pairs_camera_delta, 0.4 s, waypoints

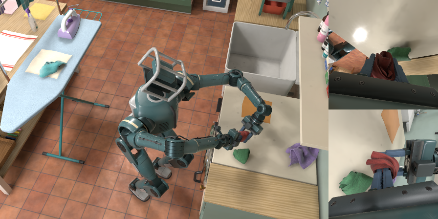R 425 157 1786, 71 -4 70, 35 -85 -40, 3. L 441 158 1814, -44 75 49, 55 66 -51, 41. Base. Camera 2458, 0 -61 -79

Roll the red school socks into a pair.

R: position x=+0 y=+0 z=-1 rotation rx=+0.1 ry=+0.1 rz=+0.2 grip=-3 | L: position x=+0 y=-1 z=+0 rotation rx=+0.0 ry=+0.0 rz=-0.1 grip=-19 | base forward=+0 left=+0 turn_left=+0.0
